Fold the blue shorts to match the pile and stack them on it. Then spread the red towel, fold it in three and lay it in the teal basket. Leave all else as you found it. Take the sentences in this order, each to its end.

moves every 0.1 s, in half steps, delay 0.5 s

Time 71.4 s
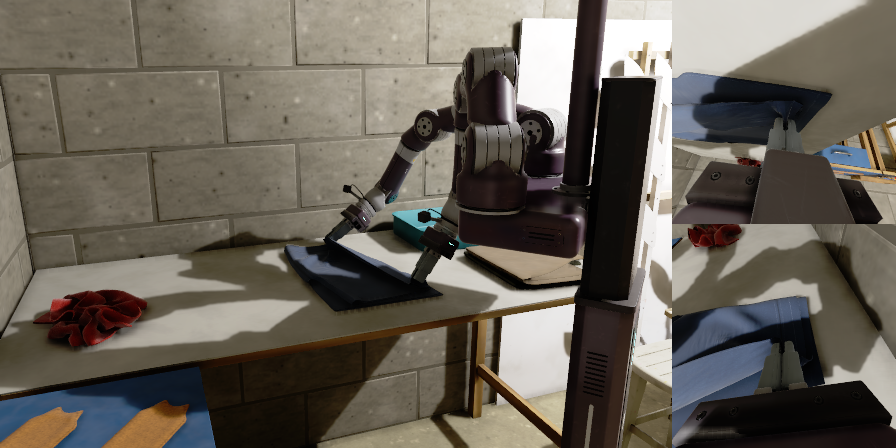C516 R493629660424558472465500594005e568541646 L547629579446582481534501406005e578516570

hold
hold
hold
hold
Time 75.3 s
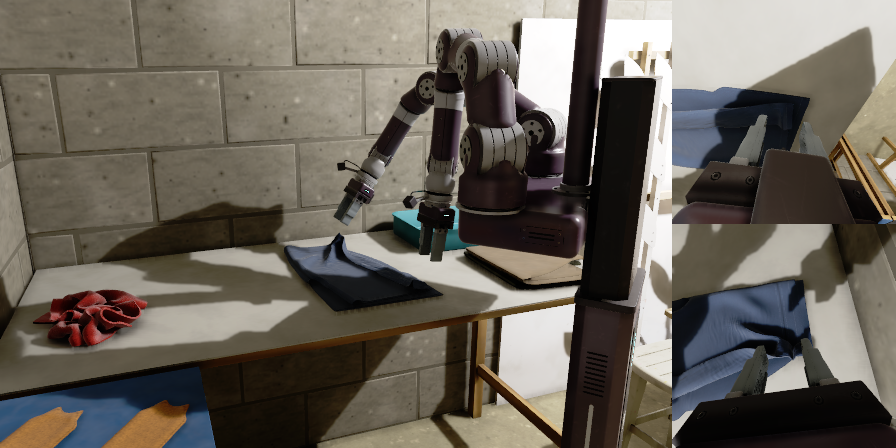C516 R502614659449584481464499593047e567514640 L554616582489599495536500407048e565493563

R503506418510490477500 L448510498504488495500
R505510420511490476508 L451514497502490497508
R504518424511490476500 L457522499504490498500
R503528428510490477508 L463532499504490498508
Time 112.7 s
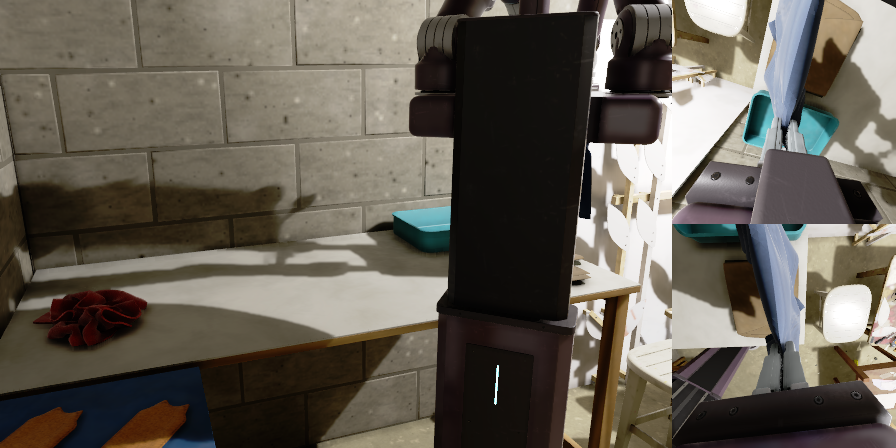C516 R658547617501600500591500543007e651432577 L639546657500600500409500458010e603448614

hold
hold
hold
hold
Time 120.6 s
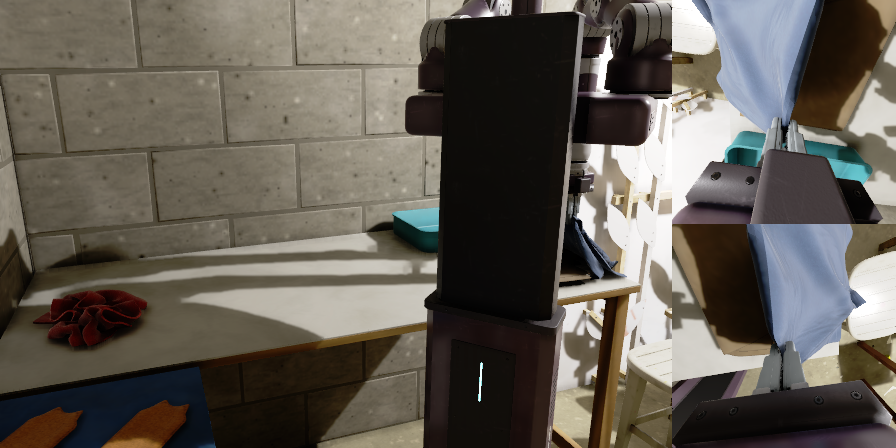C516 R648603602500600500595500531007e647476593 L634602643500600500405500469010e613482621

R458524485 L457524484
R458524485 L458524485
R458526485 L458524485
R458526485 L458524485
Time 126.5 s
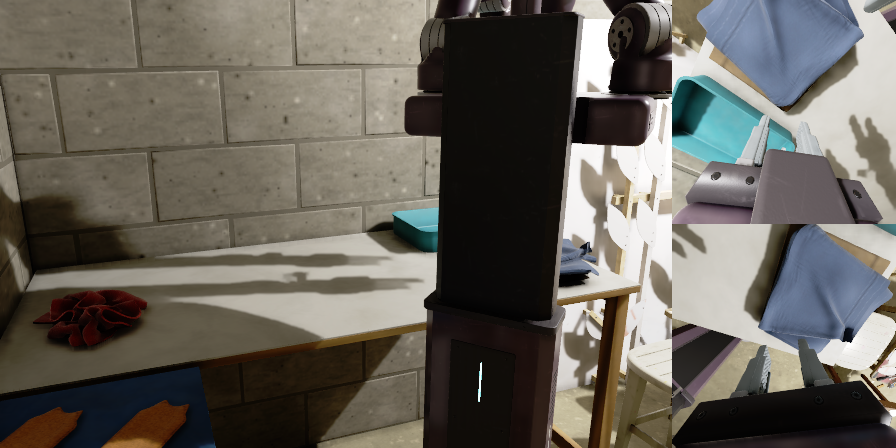C516 R623580595500600499567500574040e625454581 L609580636500600500430500428040e594457616

B496526549
B496530555
B495533562
B494536567
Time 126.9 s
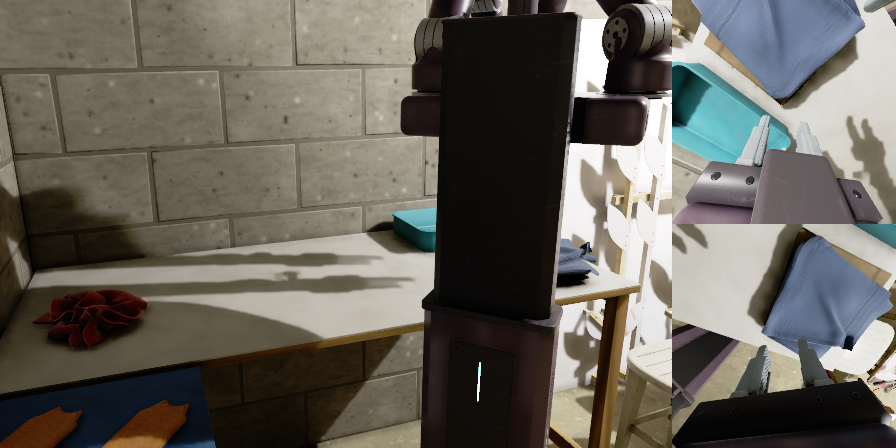C516 R615580598500600500562500578040e616454586 L598580639499600500435500424040e583457618

B494539572
B494541577
B493543580
B492544583
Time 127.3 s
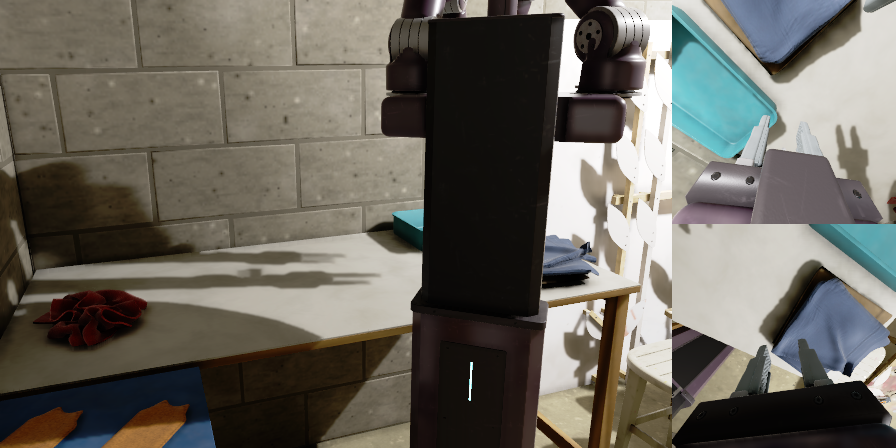C516 R594580605500600500550500587040e596454593 L571580643500600500447500415040e558457620

B492545585
B492546587
R502498497 B492547587
R501498498502500501500 L501498498500498500500 B492547586
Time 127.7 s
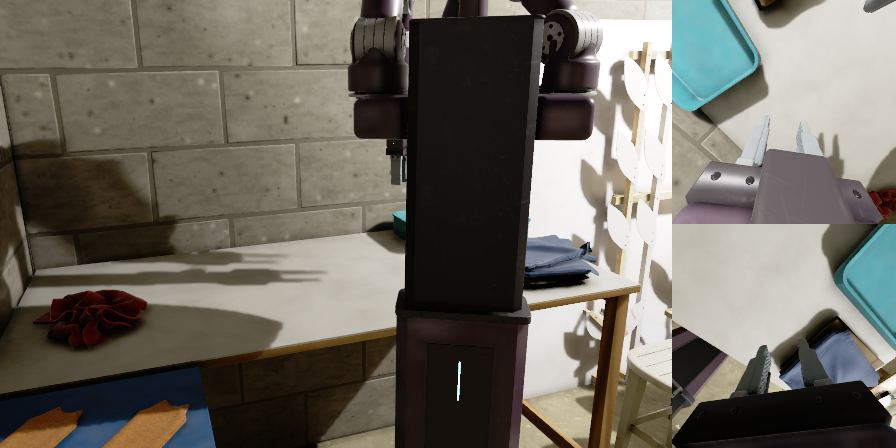C516 R562580610500600500530500595040e566454598 L532580642500600500466500406040e523457616

B492546586
L502498497 B492544584
B492543581
B493542578
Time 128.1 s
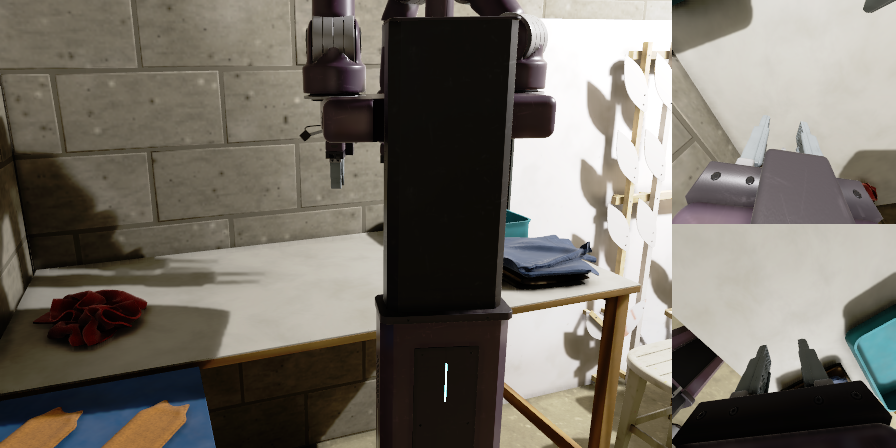C516 R525580606501600500506500600040e531454596 L488580630500600500490500400040e485457602

B493540574
B494537570
B495535565
B496532559
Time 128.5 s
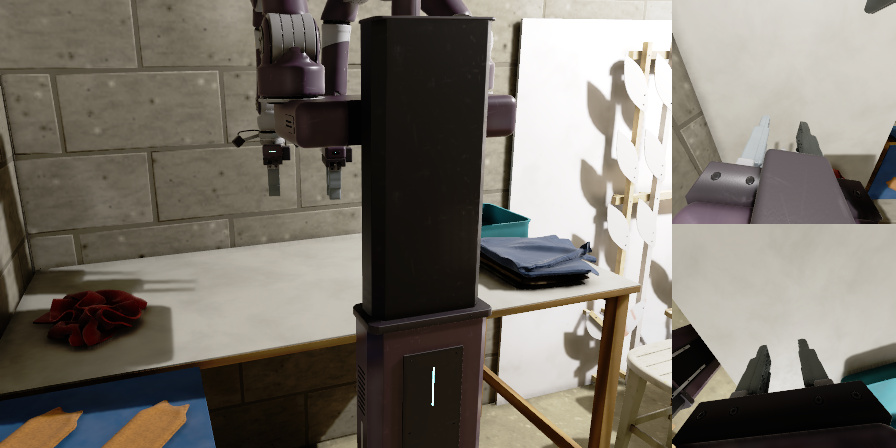C516 R490580593500600500481500598040e499454585 L448580607500600500516500401040e453457580

B496528552
B496524546
B497521539
B498517531
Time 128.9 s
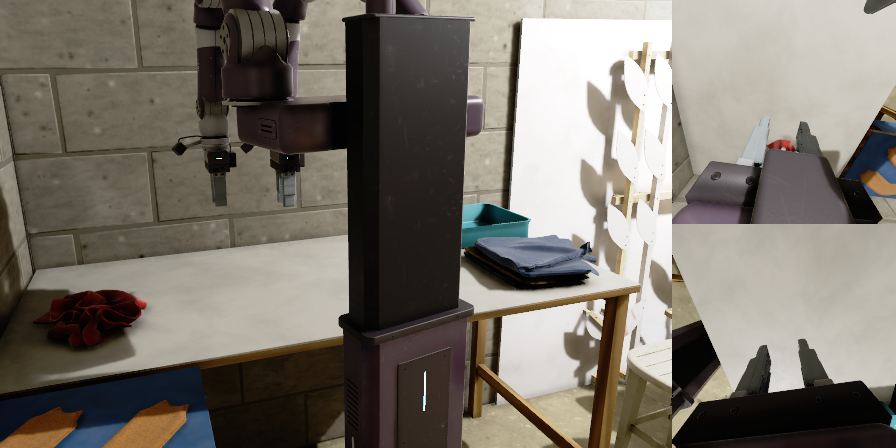C516 R463580576500600500461500592040e475454571 L420580580500600500536500407040e430457556

B499512523
R503500502 B499508515
B499504507
hold
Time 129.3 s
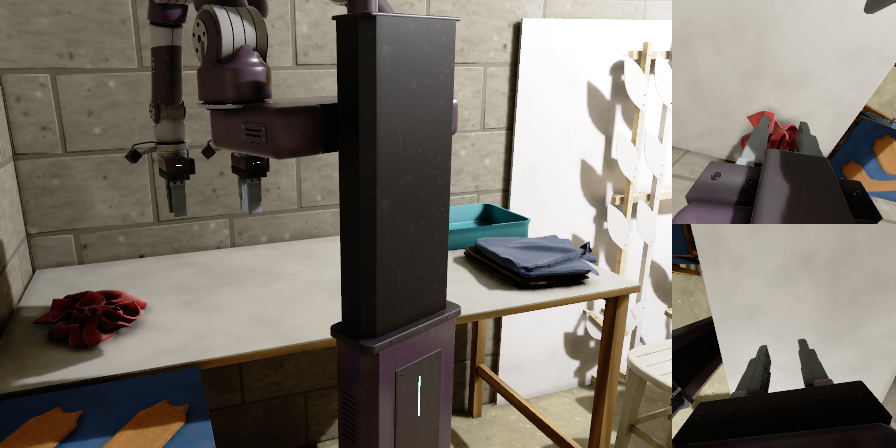C516 R447580560500600500448500585040e460454558 L403580559500600500550500413040e418457538

hold
hold
hold
hold
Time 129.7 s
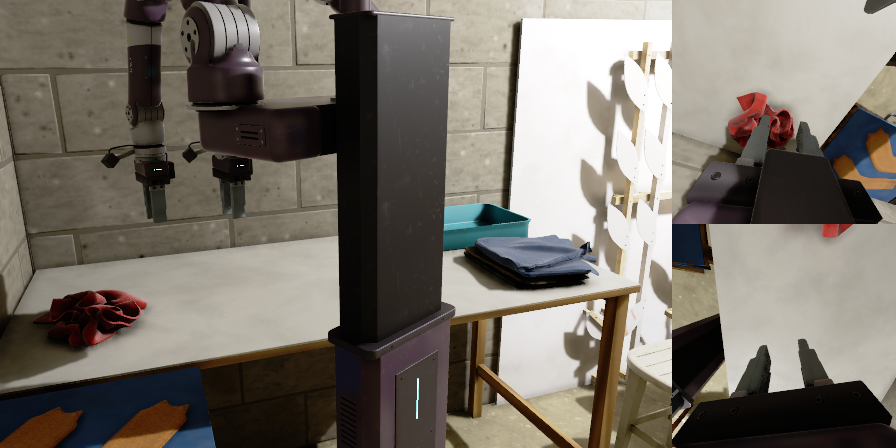C516 R441580554500600500442500582040e455454553 L398580549500600500555500417040e415457531

R501500498 L501500498
R503508500e500510500 L503508500e500510500
R504522501e500524500 L504520501e500524500
R504534501e500536500 L504534501e500536500
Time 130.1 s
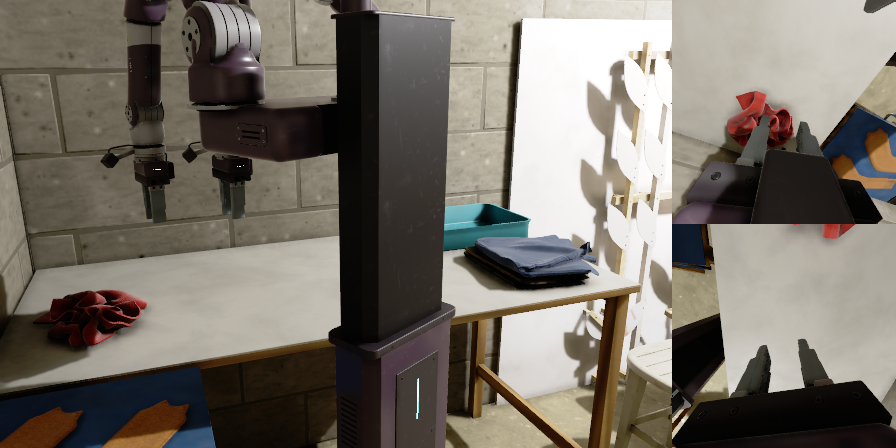C516 R442580554500600500442500582040e456454553 L398580549500600500555500417040e415457531

R503544500e497546500 L503544500e499546502
R501552498e494552501 L501552498e498552503
R501552498e497552500 L501550498e498552503
R501548498e500550500 L502546501e499548502
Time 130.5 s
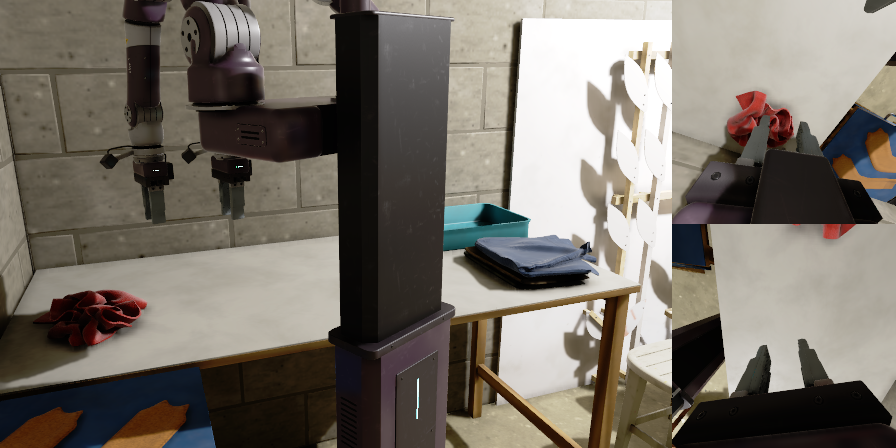C516 R441582554500600500443500582040e455456553 L398581549500600500555500417040e415460531

R503544500e502546501 L503544500e500546500
R504544501e499546502 L503544500e500548500
R504542501e499544502 L503542500e500546500
R503540500e500542500 L503540500e500544500
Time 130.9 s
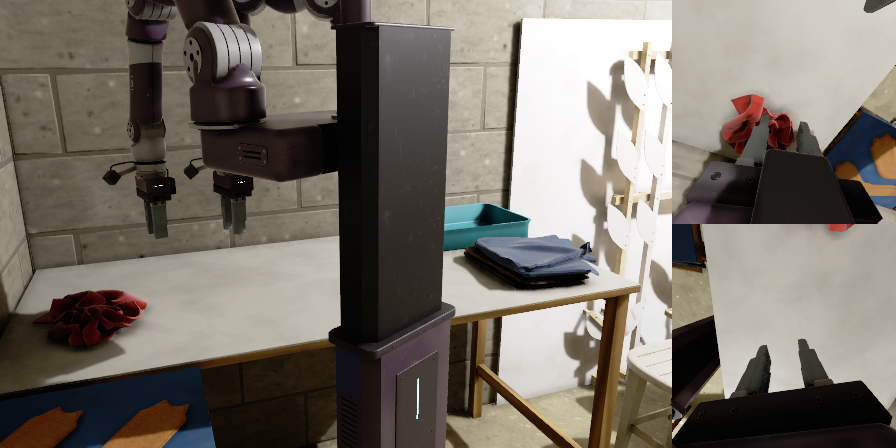C516 R442592554500600500443500582040e455467553 L398591549500600500555500417040e414470531

R501538498e502542501 L503540500e500542500
R501540498e502542501 L503540500e500542500
R503544500e500544500 L503542500e500544500
R503544500e499546502 L501542498e500544500
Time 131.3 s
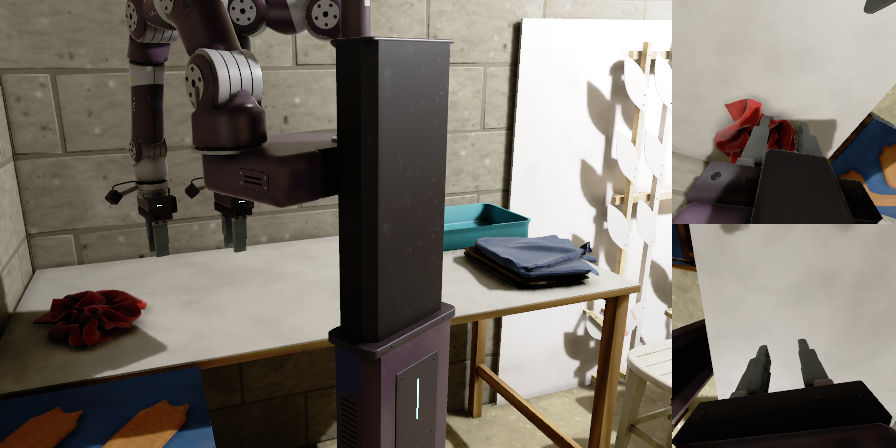C516 R442602554500600500442500582040e455477553 L398601549500600500555500417040e414480531

R502536501e502538501 L501536498e501540498
R502524501e506528502 L503524500e502530497
R503512500 L503512500e502516497
L502502501
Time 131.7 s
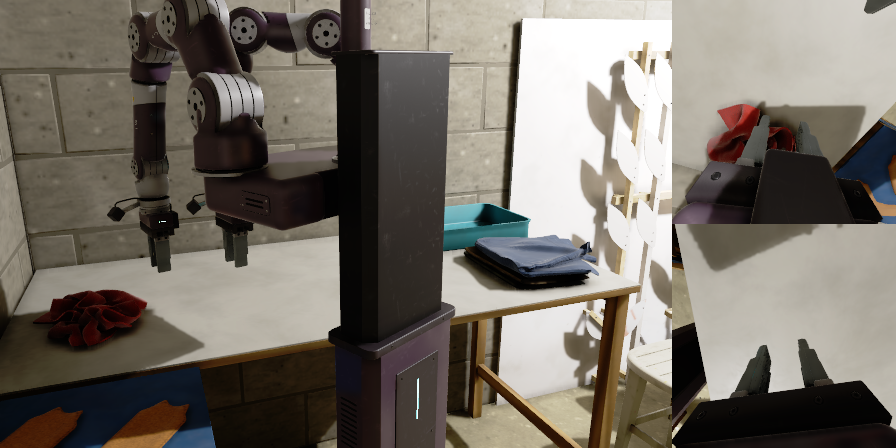C516 R441611554500600500442500582040e455486553 L398610549500600500555500417040e414489531

hold
hold
hold
hold
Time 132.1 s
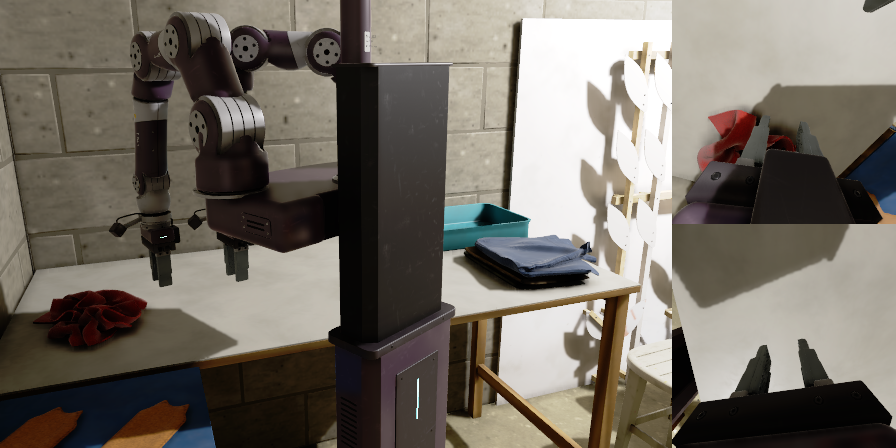C516 R441617554500600500442500582040e456491553 L398617549500600500555500417040e415495531

R502498501500498500500 L501498498500498500500
R499498504502494501500 L502498497500494500500
R498498506502492501500 L502498497500492500500
R495498506502490501500 L501498496500490500500
R493496509502488501500 L501496496500488500500
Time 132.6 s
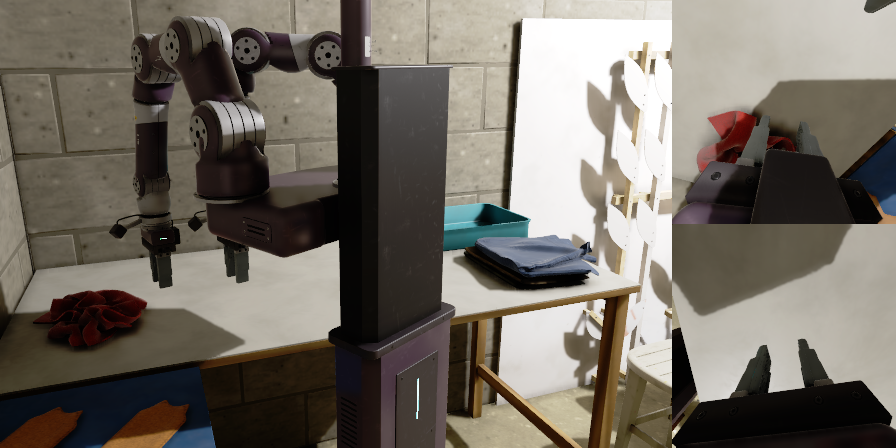C516 R441618554500600500442500582040e456492553 L398617549500600500555500417040e415495531

R493496512504486501500 L499496494500484500500
R492496514504484501500 L499498494500482500500
R489496514506480502500 L501496493499480502500
R486494517505478504500 L499496492499476502500
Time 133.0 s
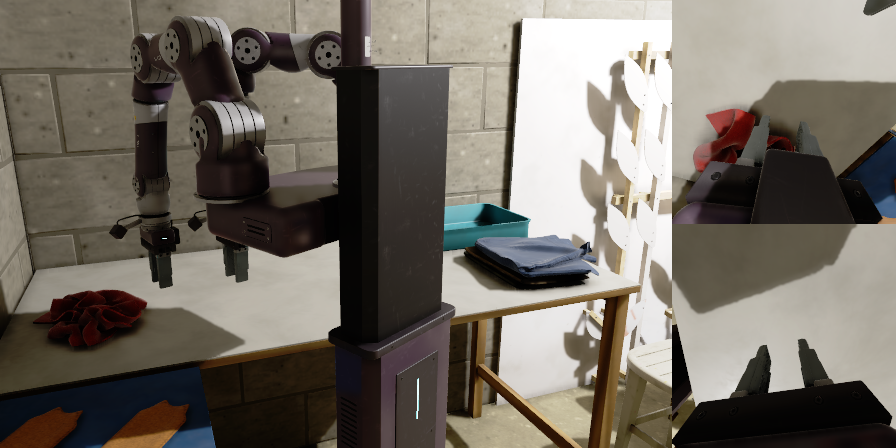C516 R441617555499600501438499579040e456492554 L398617548500600500559500420040e415495530

R485494519505476504500 L499496492500474500500
R484494520506474502500 L497496490500472500500
R481494524506470502500 L497494490500468500500
R479492527508468503500 L497494488500466500500
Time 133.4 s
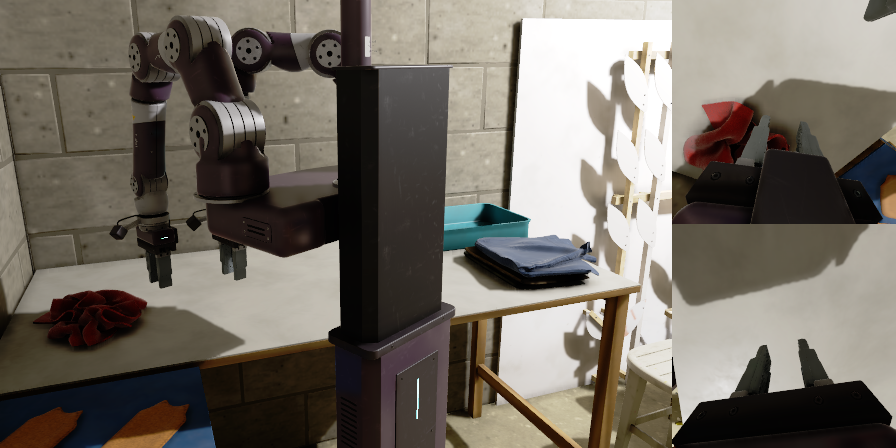C516 R438617558498600504429496571040e457492555 L397617547500600500569499428040e414494530

R479492527508466503500 L497494488500464500500
R477492526508466503500 L497496488499462502497
R477492526508466503500 L497496488499462502500
R476492527508464503500 L497494488500462500500
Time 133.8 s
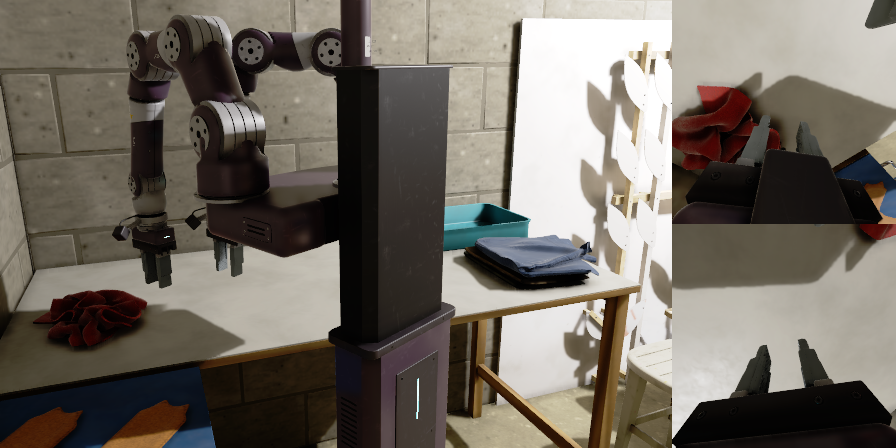C516 R434616562495600506417493555040e458492557 L396616545500600500583500444040e414493528

R476492527508464503500 L497494488500464500500
R476492527508464503500 L498494486500462500500
R475492526509466505500 L498494486500462500500
R476492524509466505503 L497494488500462500500
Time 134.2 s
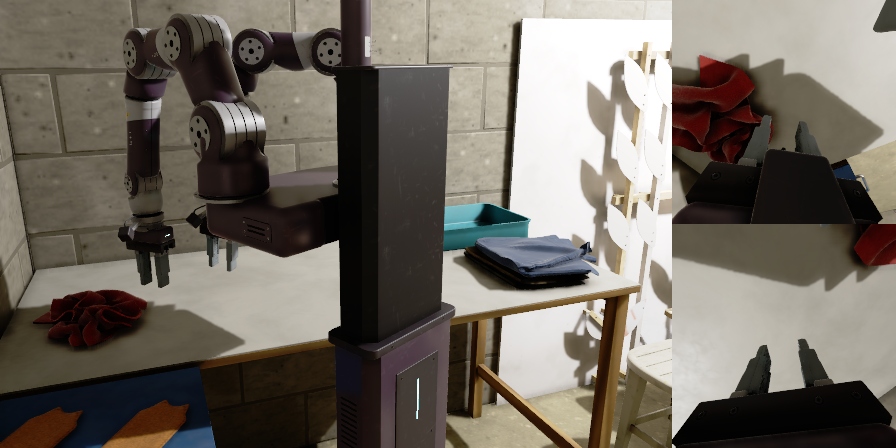C516 R429615567491599510406489533040e458492559 L395615543500600500595500468037e413493527

R476492524508464503500 L497496488499464502500
R474494523508464503500 L497496488499464502500
R473494522508466503500 L497494488500462500500
R473494522508466503500 L497494488500462500500
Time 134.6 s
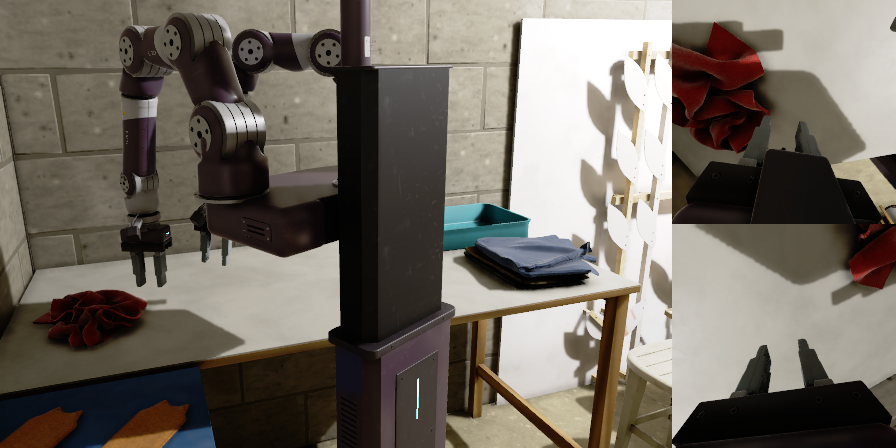C516 R424613573486598512401485507040e458492562 L394614540500600500600500495037e412491524

R471494521508464503500 L497494488500462500500
R470496519506464505500 L495496486500462500497
R470498519506464505500 L495496486500462500500
R469498517508466503500 L497496488499464502500
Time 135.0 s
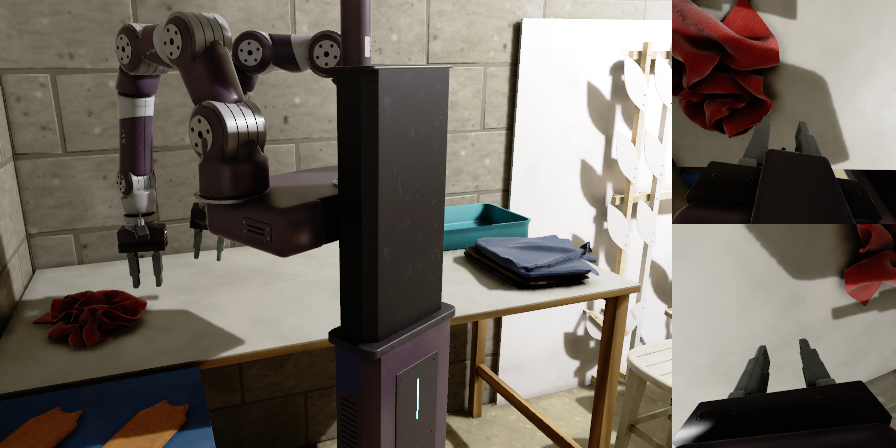C516 R418612578481597513403483480043e457492565 L393614537500600500597500522037e411491523

R469498511508466503500 L496496489499464502500
R467500510508466503500 L496496489500462500500
R465502506508464503500 L495496486500462500500
R465504503508464503500 L495496486500462500500
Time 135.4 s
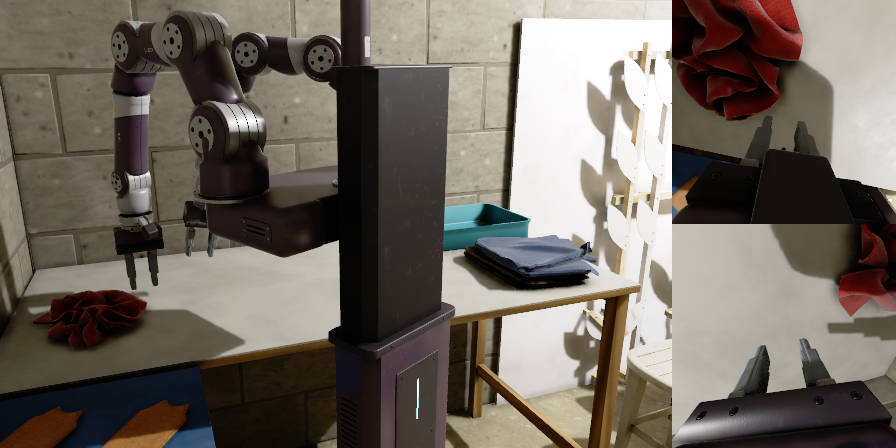C516 R411612582475596511412482455043e455493569 L392613535501600500588499548034e410490521

R465504503508464506500 L494498488500464500500
R464506500508466506500 L496498489500462500500
R466506498506466505500 L496498489499462502500
R467506494508464503500 L493500489499462502500
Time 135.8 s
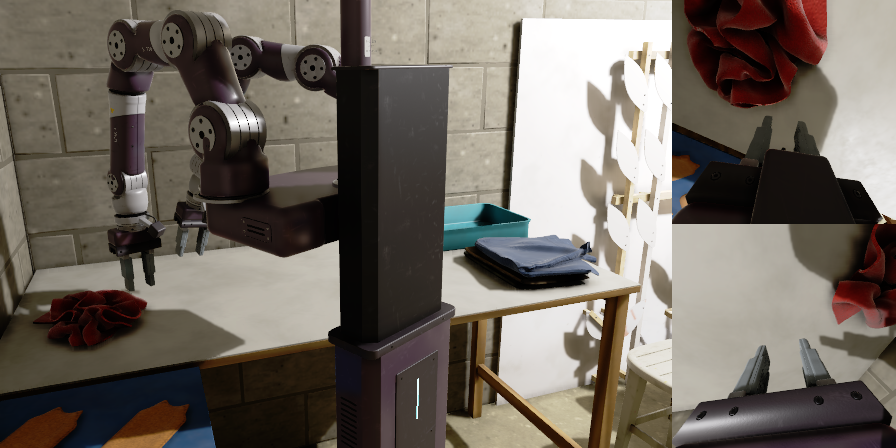C516 R404613584471595509427484434043e451495571 L391612532500600500571500570034e409489519

R467506494506464502500 L493500489500464500500
R468508492507464501500 L493502489500464500497
R465508493507466501500e494530501 L492504491500462500497e500510490
R465510493506466502500e498534499 L493506492500462500500
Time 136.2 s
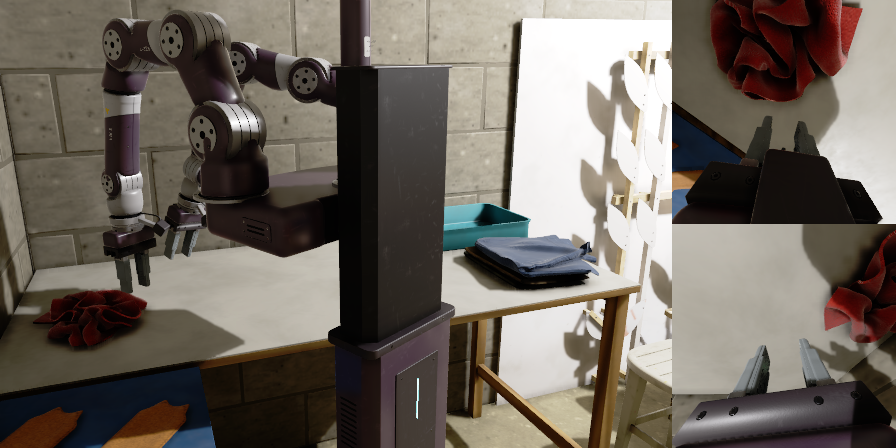C516 R397614584465594506447486417043e448498572 L389612530500600500549500587034e408489517

R471508492506466502500 L496502492500464500500
R472504493508466503500 L493498492499466502500
R473506492508468503500 L492502494499468502500
R475510490506470502500 L494506495500470500500
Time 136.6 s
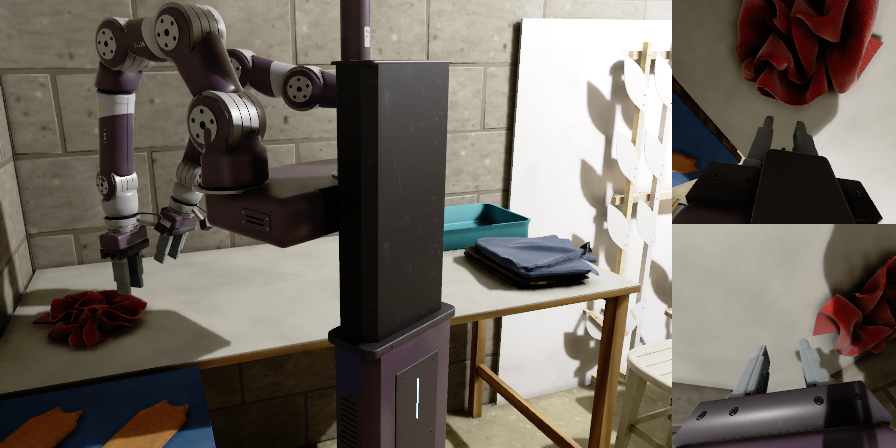C516 R389616583462593502471490405043e445502573 L387613528500600500524500597031e406490516

R476506491505474504500 L494504495500472500500
R479504494505478504500 L497502495500474500500
R484504495503480502500 L498502496500478500500
R487504495503482502500 L497502498500480500500
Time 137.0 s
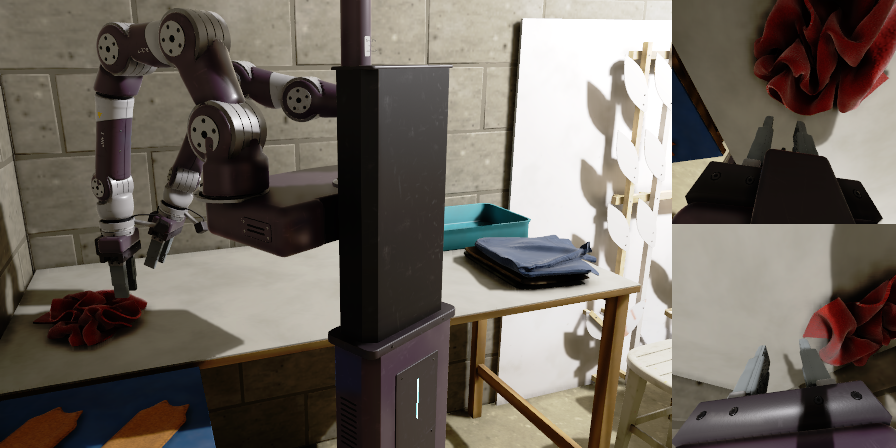C516 R383619581461592497494494400043e445508573 L385614526500600500499500600031e406492514

R491504495503484502500 L497500498499484502500
R490502497503486502503 L498500499500486503500
R492500497502490501500 L500500497502490501500
R494500498502492501500 L500500497500492500500
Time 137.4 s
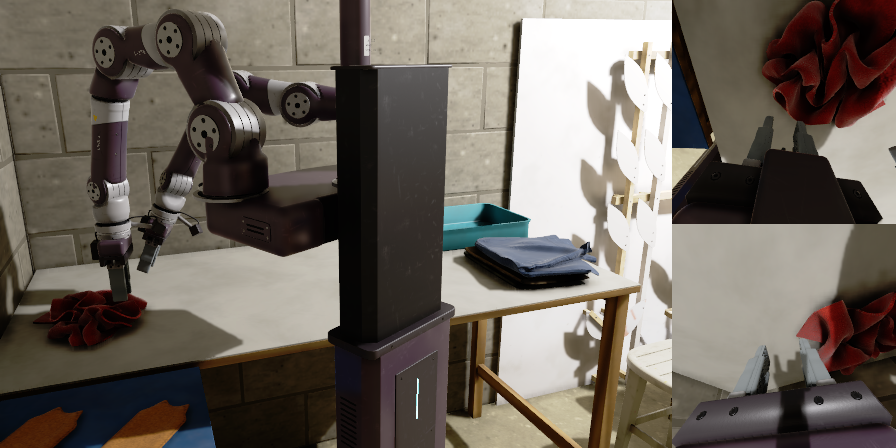C516 R378620580461592493512497401043e444513573 L384615525500600500480500598031e405493514

R496498499502494501500 L501498498500494500500
L503498500500496500500
hold
R503498500
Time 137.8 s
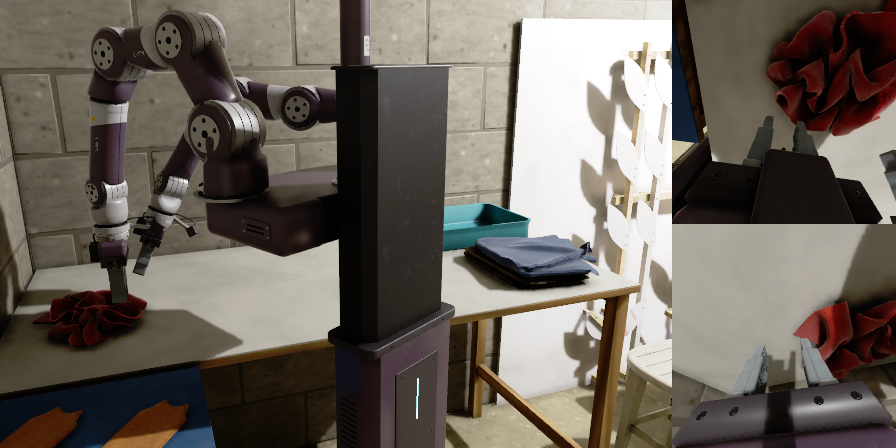C516 R376621579461591490522499402046e443516573 L383616525500600500470500595031e404493513

hold
hold
hold
hold
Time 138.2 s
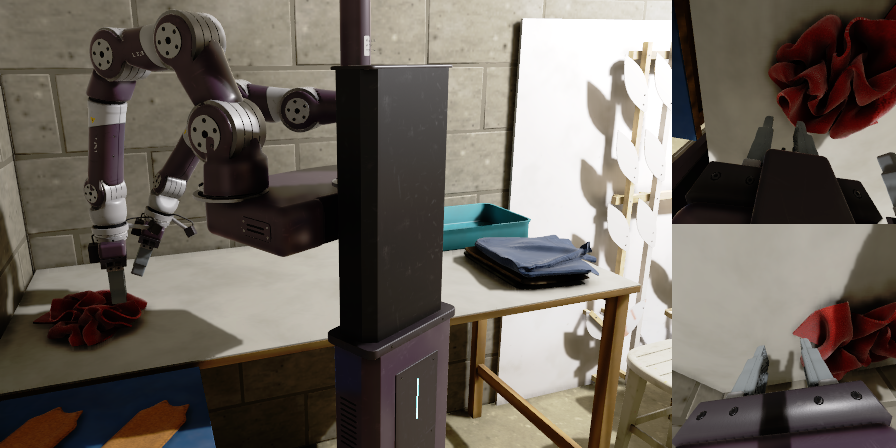C516 R375622579461591490524500403046e443517573 L382616524500600500467500594031e404493513

R504498501
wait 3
R502498497 L501498498
R502500494500498500497 L501500493
R497504490 L497500485
R495508486 L497502478500500500503
R494510482 L494504472
R492510481 L495510471499500502503
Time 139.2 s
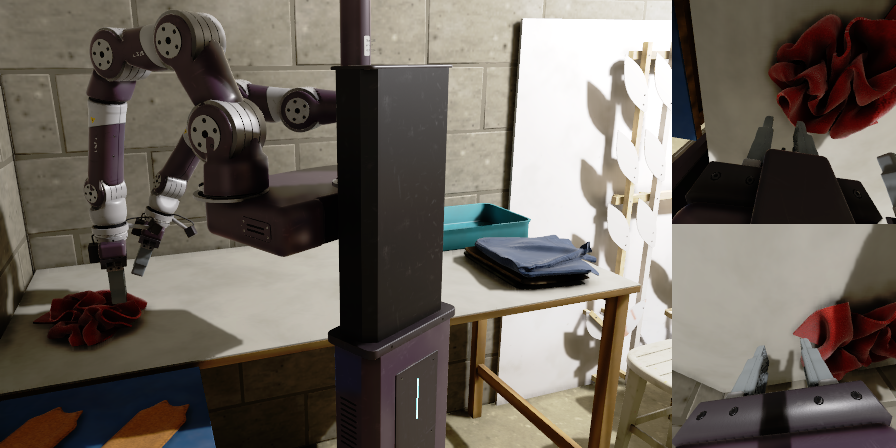C516 R375622579461591490524500403046e443517573 L382616524500600500467500594031e404493513

R492514481 L496518479
R492516481502500501496 L500526487
R491518485 L501530493
R490520490 L501532498500500500503
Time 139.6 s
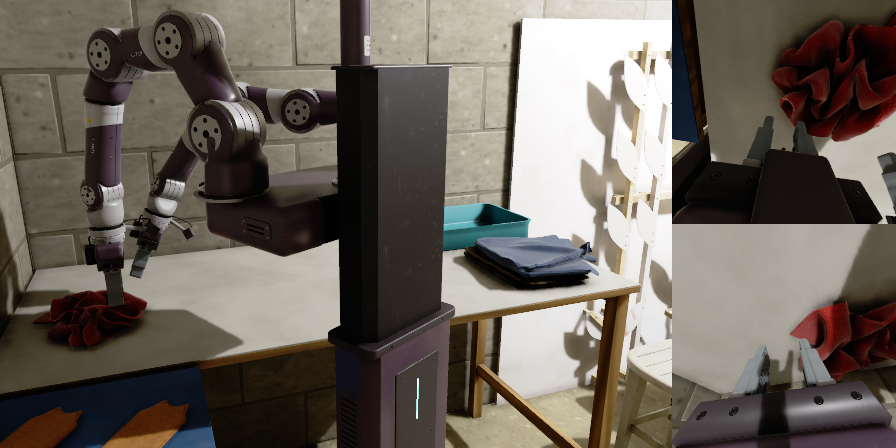C516 R374623576461592490525500403043e443520571 L381617521500600500467500594034e403494510

R491520493499500502500 L503532500
R492522494 L503532500
R492520497 L503528500
R494516498500500500497 L502524501
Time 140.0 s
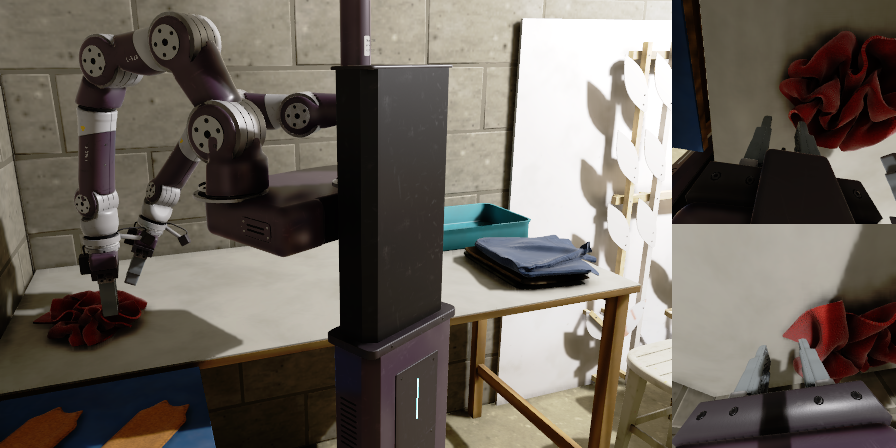C516 R371626573461591490525501403039e442524568 L380621517500600500467500594035e400498509

R496510499 L502516501
R498506499 L503510500500500500503
hold
hold
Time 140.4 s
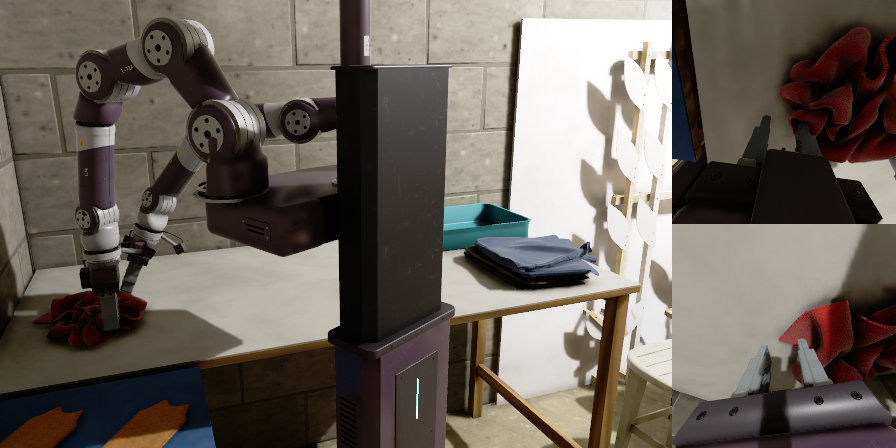C516 R369632571461591490525500403039e442532567 L380629517500600500467500594038e398505510

hold
hold
hold
L509496502
